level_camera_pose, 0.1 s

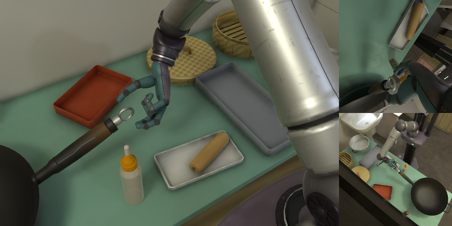R -90 572 528, -80 34 -49, 56 72 -40, 64, tips 15 7 124, 24 86 125, 6 86 125, -9 40 66, -21 38 60. Base. Camera 1620, 0 74 67, 100 -1 0
R477643382420534451556572460064t500500500i500500500m500500500r500500500l500500500 B500500500

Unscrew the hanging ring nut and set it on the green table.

R477643382420534450560548436054t500505500i500495500m500495500
